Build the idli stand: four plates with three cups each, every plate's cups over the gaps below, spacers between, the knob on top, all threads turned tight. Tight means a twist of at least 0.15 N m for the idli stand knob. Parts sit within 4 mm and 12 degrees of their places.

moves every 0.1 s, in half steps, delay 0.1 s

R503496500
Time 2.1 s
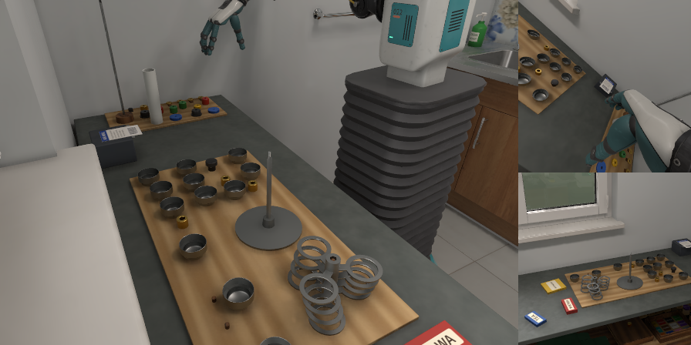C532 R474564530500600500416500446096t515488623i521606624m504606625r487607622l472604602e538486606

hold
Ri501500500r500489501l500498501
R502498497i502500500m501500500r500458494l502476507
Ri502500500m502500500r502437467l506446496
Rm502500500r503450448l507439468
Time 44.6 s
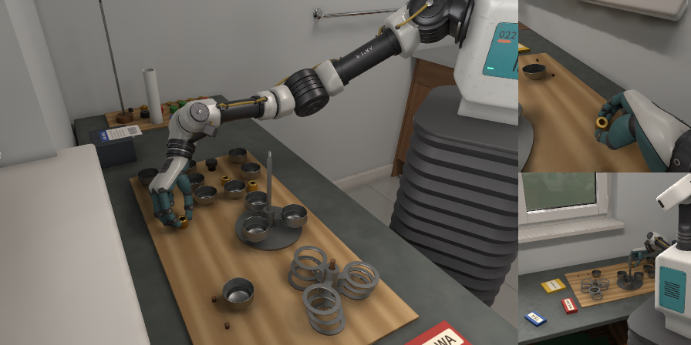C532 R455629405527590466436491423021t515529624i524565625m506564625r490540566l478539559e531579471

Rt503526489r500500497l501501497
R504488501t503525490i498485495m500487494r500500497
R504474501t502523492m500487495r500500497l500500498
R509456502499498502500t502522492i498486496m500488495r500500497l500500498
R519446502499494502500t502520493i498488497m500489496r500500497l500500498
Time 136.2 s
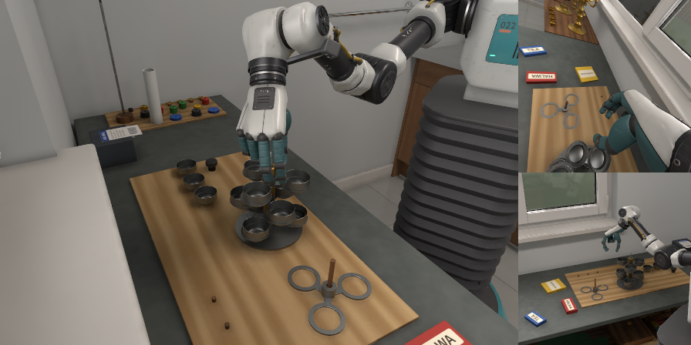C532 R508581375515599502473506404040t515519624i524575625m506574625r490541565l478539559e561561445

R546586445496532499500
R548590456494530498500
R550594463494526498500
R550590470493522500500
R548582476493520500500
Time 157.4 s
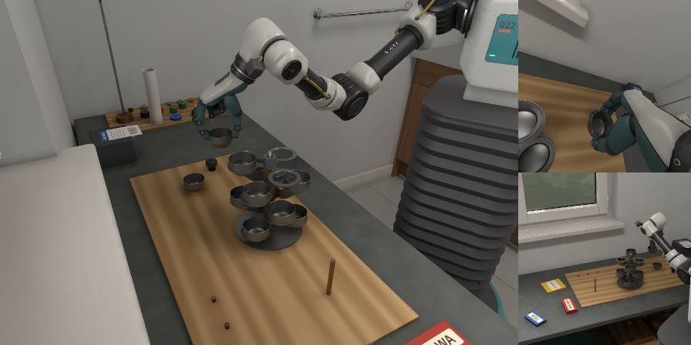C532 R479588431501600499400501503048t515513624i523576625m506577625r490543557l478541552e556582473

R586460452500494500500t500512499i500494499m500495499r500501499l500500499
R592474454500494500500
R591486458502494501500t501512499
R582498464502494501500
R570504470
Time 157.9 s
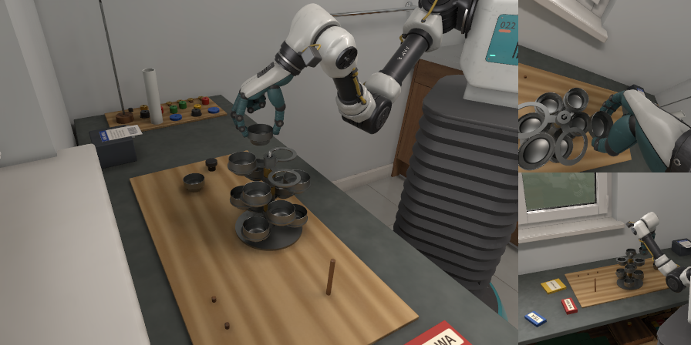C532 R501581419500600500400500498048t515513624i524576625m506577625r490543556l478541551e568586460

R554506475501496498500
R534504481
R518500489
R508498496
hold
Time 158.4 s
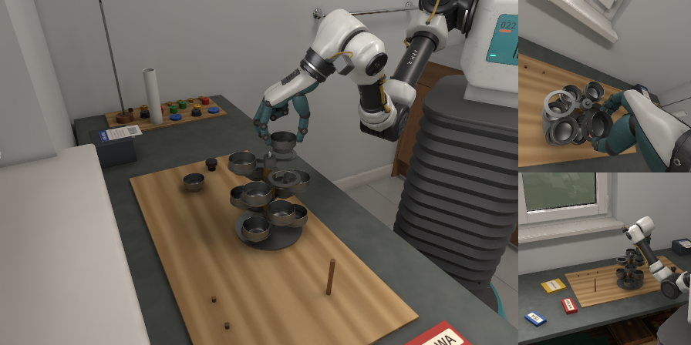C532 R511583414500600500400501495048t515513624i524576625m506577625r490543556l478541551e577589453

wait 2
R502508501
R502518501499500502500
R502524501
R502520501
hold
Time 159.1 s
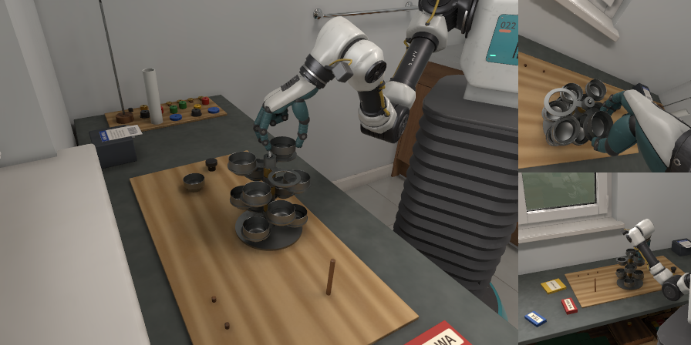C532 R511587414500600500400500495048t515513624i524576625m506577625r490543556l478541551e579592455

R503502500
hold
hold
R504494501t501509499i499496499m500496499
Rt500503500i500499500m500499500
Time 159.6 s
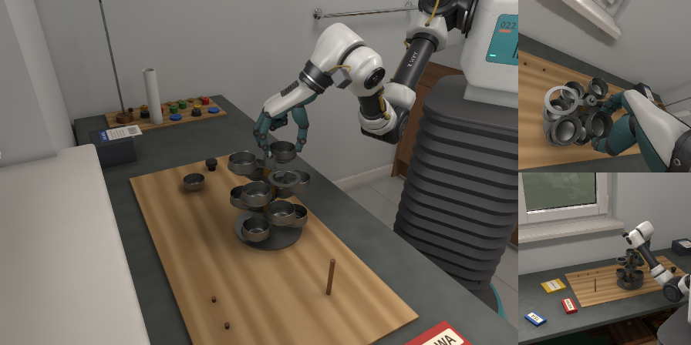C532 R511589414500600500400500495048t515513624i524576625m506577625r490543556l478541551e579593456

R503492500t500499500i500501500m500501500
R502490501t500497500i500503500m500503500
R502482501t500495500i500505500m500505500
R500474503t500493500i500509500m500509500r500498504l501499504
R489474512t500496500i500507500m500507500r500499503l500499503
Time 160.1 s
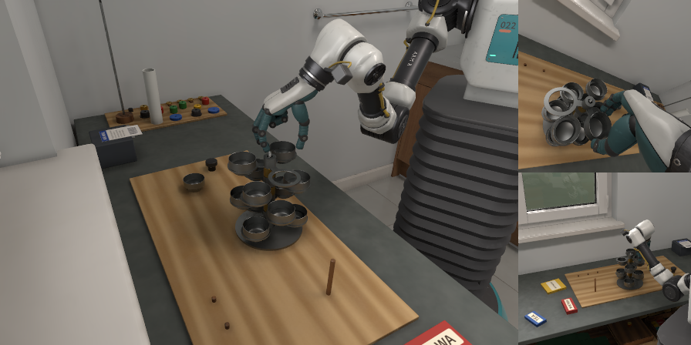C532 R511586414500600500400500495057t515509624i524581625m506581625r490543556l478541551e579592455

R474480525t500499500r500498507l501498506
R448486536r500499504l500499503
R428492543r500500504
R414508545r500500502l500500502
R406522545r500500502l501499502
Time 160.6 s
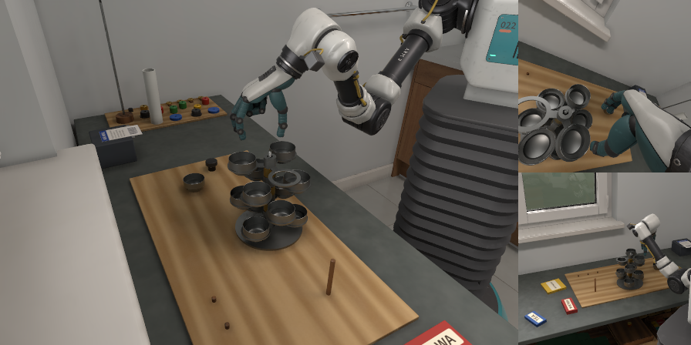C532 R498583422500600500400500495065t515507624i524587625m506587625r490541563l478539556e568588461

R410536543r500500502l501499502
R414544541r500500502l501500502
R419556542499502502500r500499501
R423562542
R430570543500500503500
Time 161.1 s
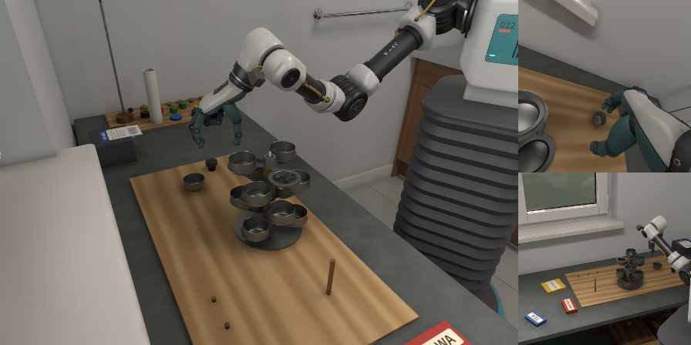C532 R474596433501600500400501496065t515507624i524587625m506587625r490541566l479539560e556584475

R437572540
R449572534
R461564526
R474552515
R483536510
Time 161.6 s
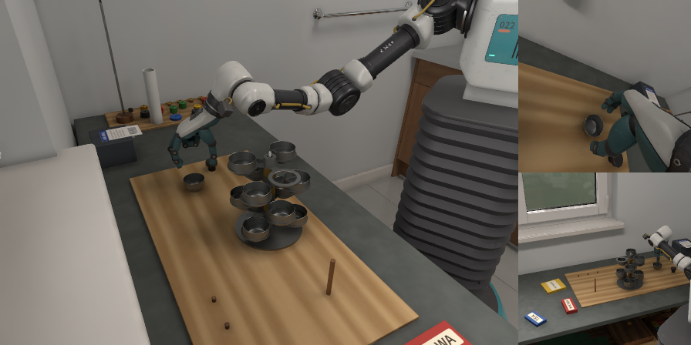C532 R459614442500600500400500496065t515507624i524587625m506587625r490540566l479539560e553582481

R494518505
hold
hold
hold
R503512500500498500500
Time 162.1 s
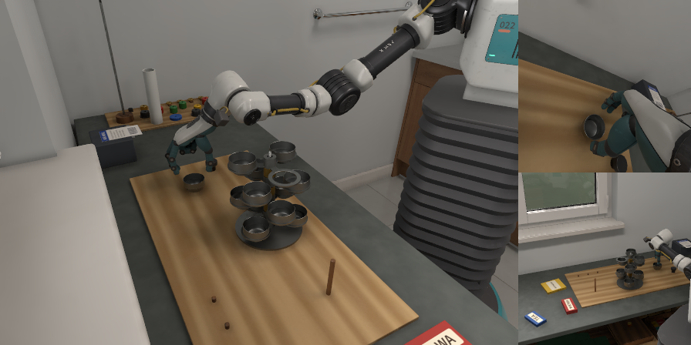C532 R457618443500600500400500496065t515507624i524587625m506587625r490540566l479539560e553582481

R503530500
R504534501
R503528502
R503516502
hold
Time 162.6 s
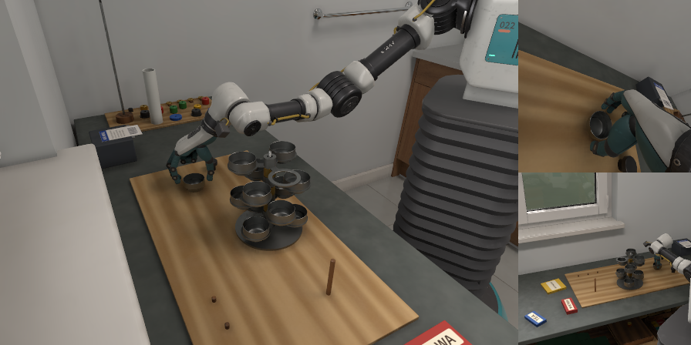C532 R457626443500600500400500495065t515507624i524587625m506587625r490540566l479539560e554583480

R503496500
R503494500
Rt500506500i500494500m500494500
Rt500510500m500490500
Rt500504500i500494500m500495500
Rt500504500i500495500m500495500
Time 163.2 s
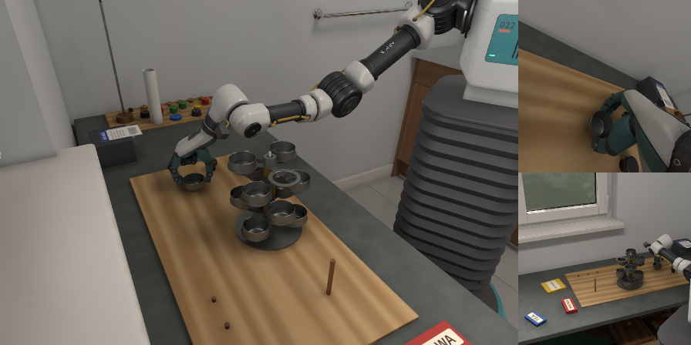C532 R457626443500600500400500495053t515513625i524581625m506580625r490540566l479539560e554583480

Rt500499500i500499500m500499500
Rt501513498i499494499m500493498r500500499l500500499
Rt502527495i499488499m500488497r500500497l500500497
Rt502534491i498484497m500484495l501500497
R504492501t502528493i499486498m500486496r500500497
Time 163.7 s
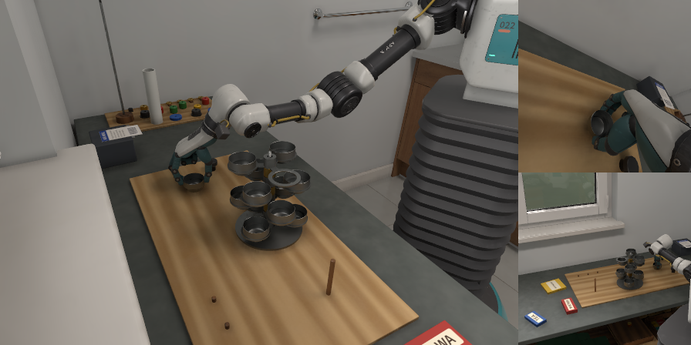C532 R457626443500600500400500495047t515516624i524578625m506578625r490540564l479539558e554583480

R506478499t501525495m500486497r500500497l501501497
R506458495t501520497i499489499m500488498
R509438482498500499500t501515497i499492499m500491498r500500497l500500498
R511422466t501511499i499494500m500493499r500501497l500500498
R514412448500500497500t501509499i499496500m500495499l500500498
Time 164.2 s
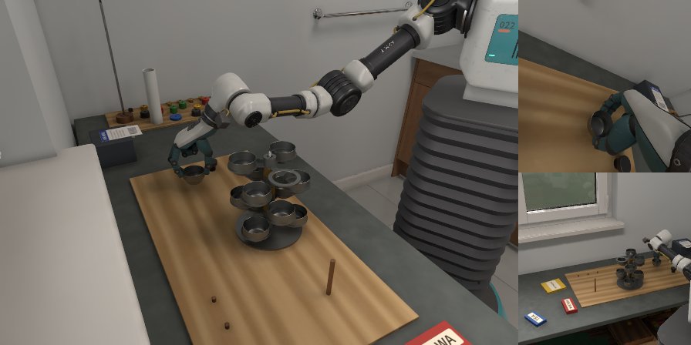C532 R458617440500600499400500495047t515515624i524578625m506577625r490540560l479540554e553582480

R517412438500500497500t500507499i499497499m500496499r500501498l500501498
R522410431498500496500t500506499i499497499m500497499r499501499l500501499
R526414432r499501500l500501500
R530414430500500497500t501510499i500496500m500495499
R537420428500500497500t501515499i500494500m500493499r500501500
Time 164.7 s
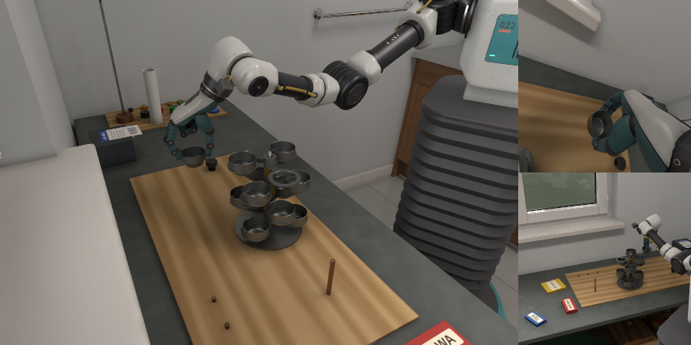C532 R462595423503600498400503495049t515514624i524578625m506577625r490542558l478541552e552572465

R544424428t501517498i499492500m500492499r500501499l500501499
R551430428t501516498i499492499m500492498
R562436431500502500500t501513498i499493499m500493498r500501498
R574446435t500510499i499495499m500494499
R585464444t500509499i499496499m500495499
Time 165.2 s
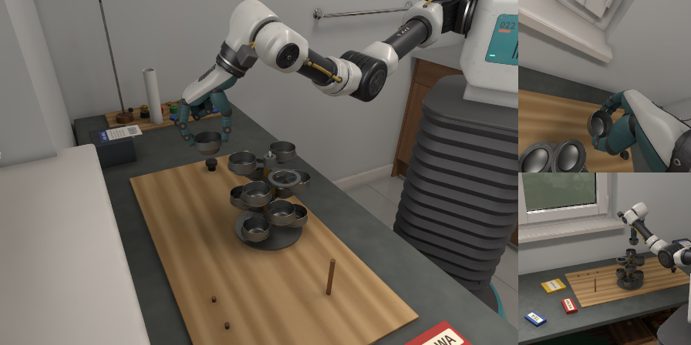C532 R476578404504600498400504496048t515515624i524578626m506577625r490543556l478542551e557561449

R594482451502500501500t500508499m500496499
R600504460502498504500r500500501
R601520468502498504500t500509499m500495499
R590530480t500511499i500495500
R577530488500500503500t501513499i500494500m500494499r500500499
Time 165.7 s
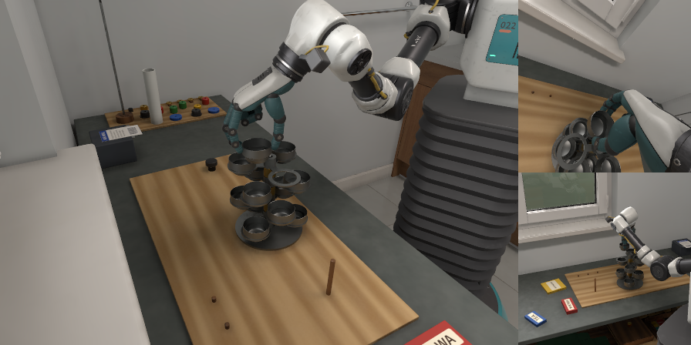C532 R500577393501600499400501495048t515514624i524578625m506577625r490543557l478542551e572570441

R557524490
R542516491t501512498
R524506495t500510499i499495499
Rt500508499i499496499m500495499
Rm500496499
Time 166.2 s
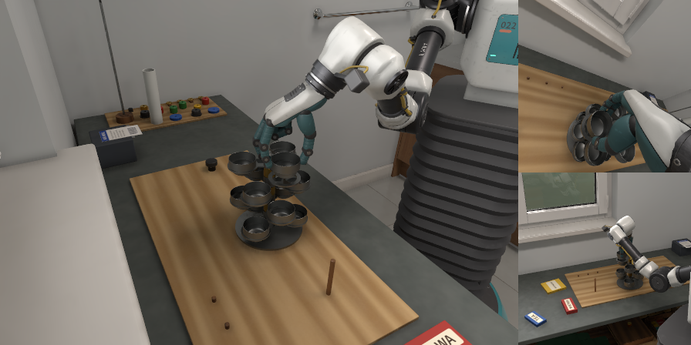C532 R511583391500600499400500495048t515515625i524578625m506577626r490543556l478542551e582579440

Rr500500501
Rt501510499m500495499
R503496500t501511499i499495500
R503502500m500494499r500500499
R503514500
R503522500502500501500
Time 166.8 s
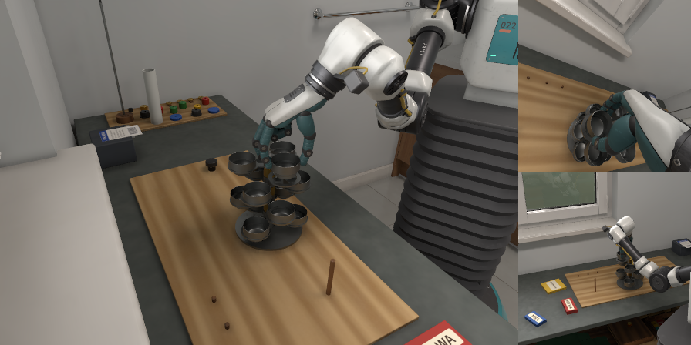C532 R511584391500600499400500495048t515515625i524578626m506577626r490543557l478542551e582579440

R504522498
R504516498t500509499m500495499
R504506501i500496499
Rt500508499m500496499
Rr500500501
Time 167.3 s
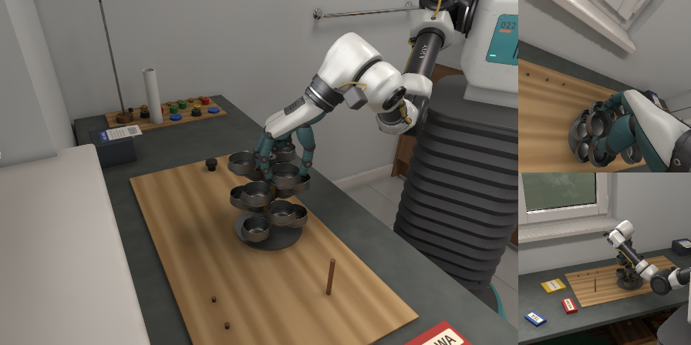C532 R511589390500600500400500495048t515515625i524578625m506577626r490543556l478542551e583581441

R503496500t500509499m500495499
Rt500505500i500498500m500498500
R503494500t501500500i500500501m500500501r500500499
Rt500498500i500502500m500502500
R503492500t500496500i500504500m500504500
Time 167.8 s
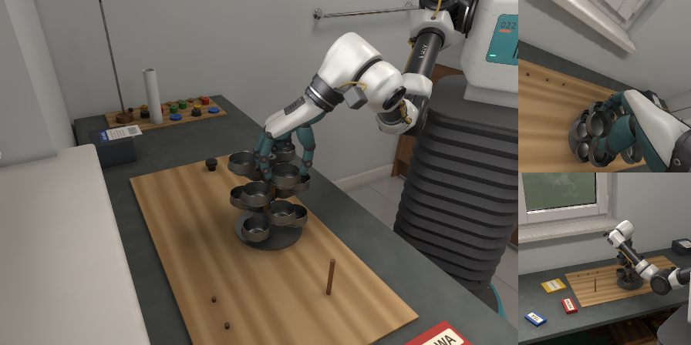C532 R511588390500600500400500495050t515513625i524579626m506578626r490543557l478542551e583581441

R503486500t500492500i500509500m500510499r500499502l500499501
R503476502t500494500i500507500m500508499r500499504l501497503
R498472509500498500500l500499503
R490474520m500501500r500499506l501499505
R480478537500492500500
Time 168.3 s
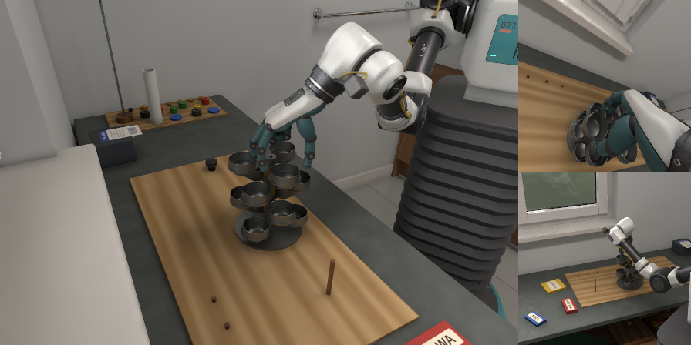C532 R510584391500600500400500494066t515506625i524587626m506587625r490541560l478540554e582580440

R468476553498486499500r500499505l501499504
R458478569498478499500t500501500m500499500r500500502l500500502
R450484580501472498500r500500502l500500502
R446496585503470500500
R445508584503470500500
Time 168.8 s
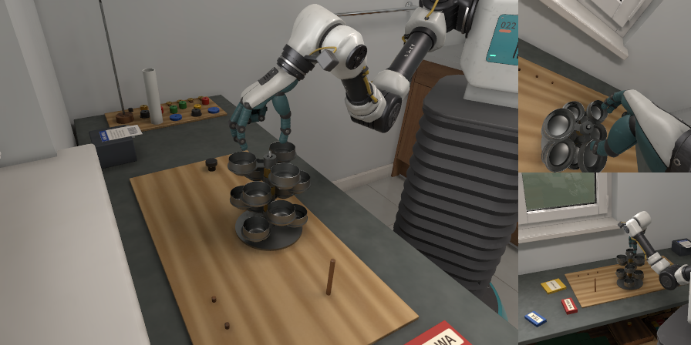C532 R499580408501600500403501477065t515507625i524587625m506587625r490540566l479539559e570582452

R445518584502470501500
R446526582500470500500
R450534580500470500500
R452538581502472501500
R456544579500472503500
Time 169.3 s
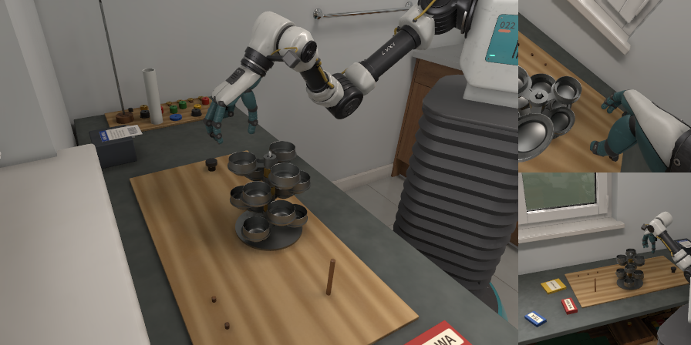C532 R484588430501600502413502451065t515507625i524587625m506587625r490540566l479539560e555585481

R458548579499472502500
R461550578497472500500
R462554577497474500500
R466558575497474500500
R470560573498476499500
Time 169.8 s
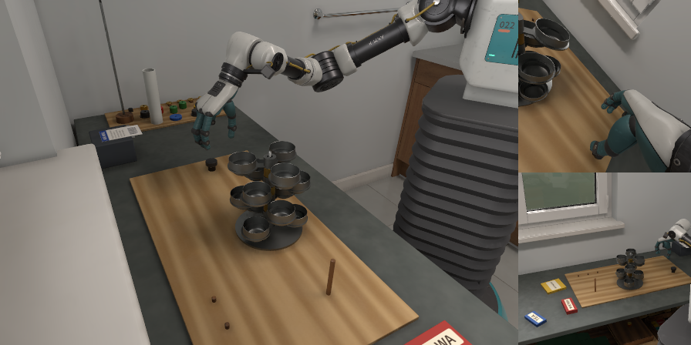C532 R473602450499600502428501431065t515507625i524587625m506587625r490540566l479539560e549578514

R474556565498480499500
R479550554497486500500
R484540541497490500500
R490532530500494500500
R496520519500496500500
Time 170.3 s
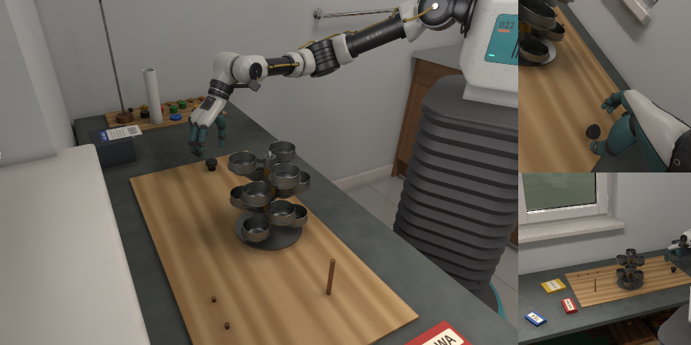C532 R466616465500600500439500421065t515507625i524587625m506587625r490540566l479539560e549571527

hold
hold
R503496500
hold
hold
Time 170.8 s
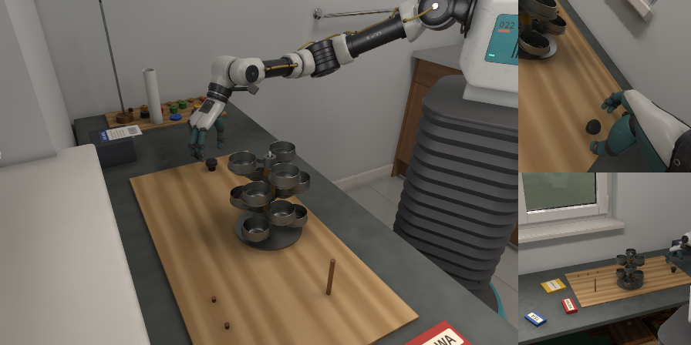C532 R465618466500600500440500420065t515507625i524587625m506587625r490540566l479539560e549571527

R504512501t500504500i499495500m500495500
R504530501
R503536502t500504500i500495500m500495500
R503528500t500504500i500495500m500495500
R503516500t500504500
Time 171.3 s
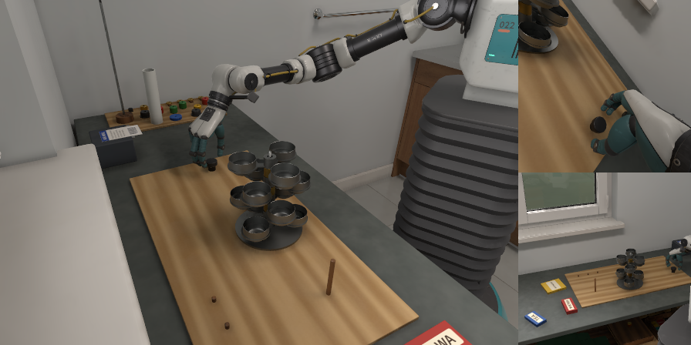C532 R465625467500600500440500420056t515511625i524582625m506581625r490540566l479539560e550574525

Rt500504500
Rt500507499i500496499m500496499r500500499l500500499
Rt500501500i500499500m501500500r499500500l501500500
Rm500501500
hold
Rt500512500i500488500m500488500
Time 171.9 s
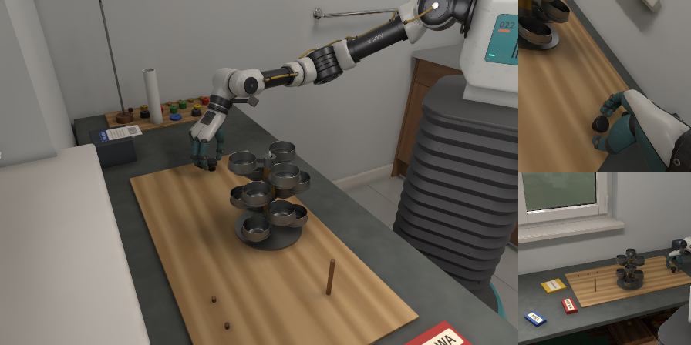C532 R466627466500600500440500420047t515516624i524578625m507578625r490540566l479539560e550576524

Rt500509499i500496499m500496499r500500499l500500499
Rt500503500i500497500m500497500r501500500l499500500
Rt500504500i500495500m500495500l500500501
Rt500503500i500496500m500496500l500500501
Rt500504500i500495500m500495500l501500500
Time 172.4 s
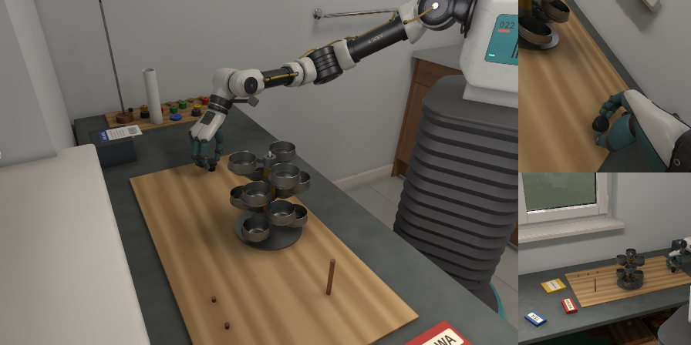C532 R465627466500600500440500420033t515523624i524571625m506571625r490540566l478539560e550576524

Rt501508498i499496499m500497499r500500499l500500499
Rt502520495i499491498m500492497r500500497l500500497
Rt503529490i498486496m499488495l501500497
Rt502526491i498487496r500500497
R503486500t502524492i498486496m499488496r499500497l501501497
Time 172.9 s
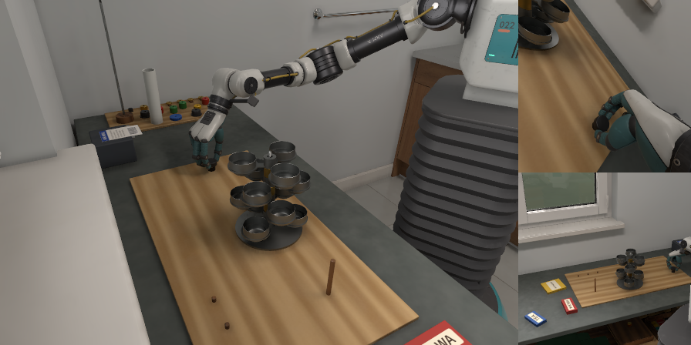C532 R465627467500600500440500420026t515527624i524568625m506567625r491540564l479539558e550575524

R503472500t502522493i499487496
R505456496500498500500t502520494i499488497m500490497r500500497l500500498
R508448486500496500500t502517495i499490497m500491497r500501497l500500498
R513440472500488500500t501515496i499491498m500493498l500500498
R522430457500480497500t501513497i499492499r500501497l500501498
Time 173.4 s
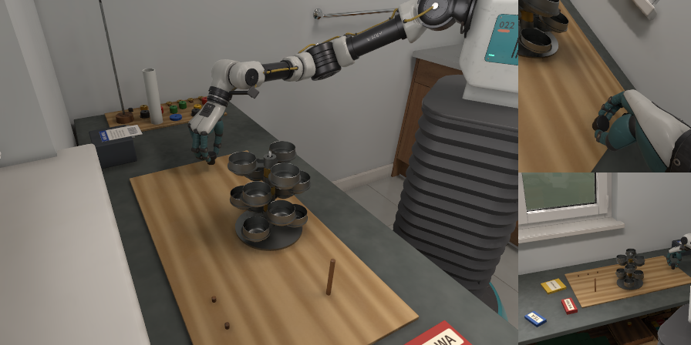C532 R466619465500600500441500419025t515527624i524568625m506567625r490540560l479540554e549572525

R530424447500472497500t501512497i499492498m500494498l500501498
R536422439500466497500t501511497i499493498r500501498
R539424434498464499500t501510497i499494498m500496498l500501499
R542426431498464499500t501509498i499495499r499501499
R543430430500464500500t501512497i499494498m500495498r499501499
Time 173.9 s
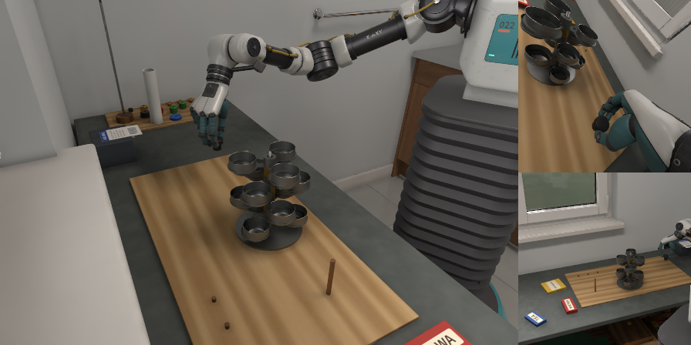C532 R473601451501600500464500407026t515526624i524567625m506567625r490542556l478541551e545571516

R545434426500464500500t502518496i498491498m500492498
R548438426500464500500t502520494i498490497r500501500
R549440424500464500500t502520494m500491497
R552444421500462500500t502518495
R553450420502464501500t501517496m500492497
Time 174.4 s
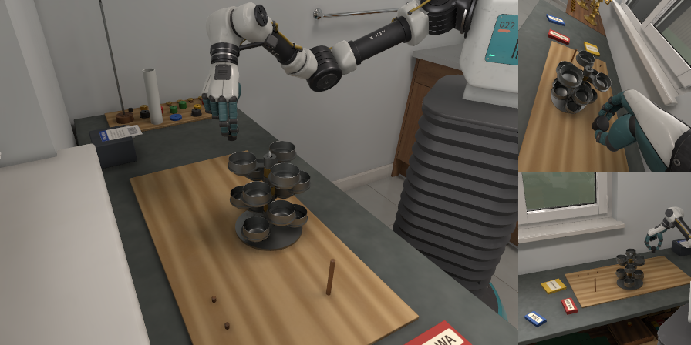C532 R485585431501600500496500400026t515527624i523567625m506567625r490543556l478542551e543570493

R554458421500466503500t501516496i499491498
R554464421499466502500t501516496m500493498
R551476428499470502500t501515496i499492498
R547486438500474500500t501514496m500494498
R538496453500480500500t501513497i499493498
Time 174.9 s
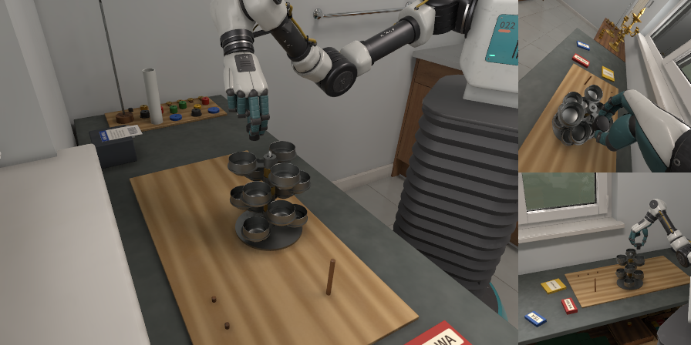C532 R498575410500600500527500404026t515526624i524567625m506567625r490543556l478542551e547565470

R528498466498486499500t501512497m500495498
R520500480500492500500
hold
Rt502513497m500494498
hold
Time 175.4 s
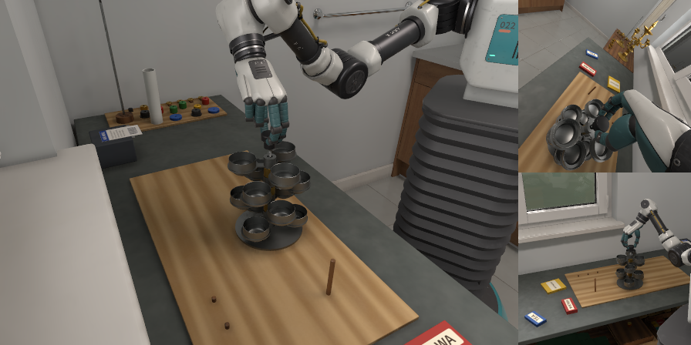C532 R504576402500600501538501408026t514526624i524567625m506567625r490543556l478542551e550564462

Rt502514496
hold
hold
R504498501t501515496i499491498m500493498
Rt501517496e500494503
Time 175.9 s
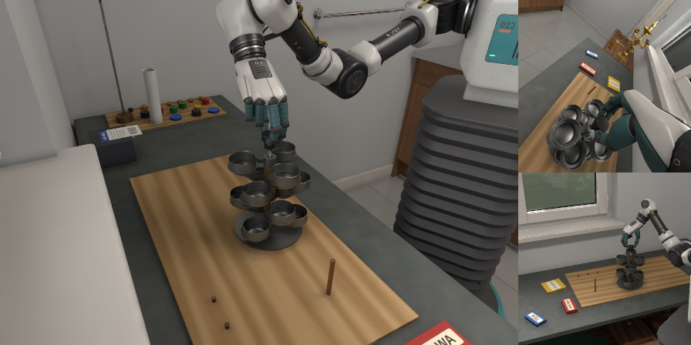C532 R504576402500600501538500408026t515526624i524567625m506567625r490543556l478542551e550564462

Rm500492497e502488504
R503496500e504482505
Rt502515496e505482506
Rt501514496i499492498m499493498e507478508
Rt501513497i499493498m499494498e507474508
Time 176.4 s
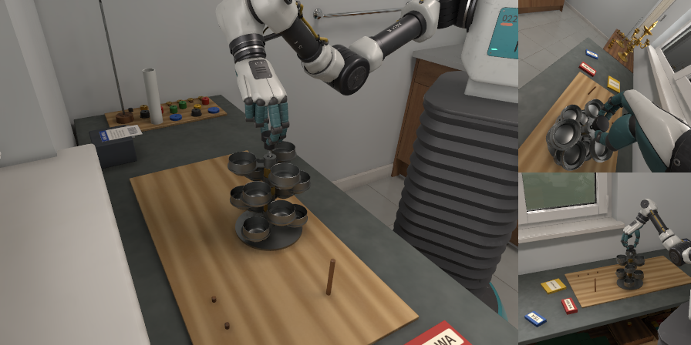C532 R504576402500600500538500408026t515526624i524567625m507567625r490543556l478542551e551561463

Rt501512497e508472509
Rm500495498e508470509
Re510468507
Re510468507
Rt501513497m500494498e508468506
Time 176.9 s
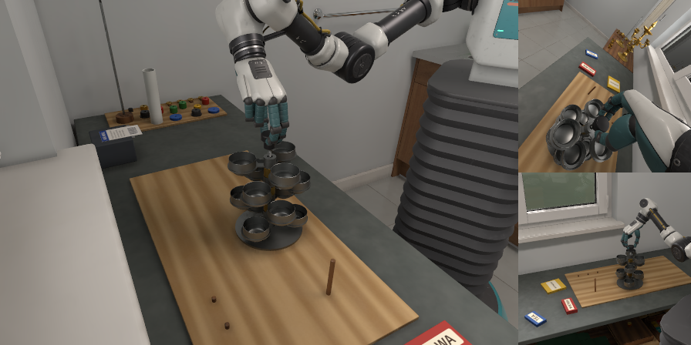C532 R504576402500600501538500408026t515526624i524567625m506567625r490543556l478542551e553554464

Re508468506
Re506466505
Re506464505
Re506464505
Re505464504
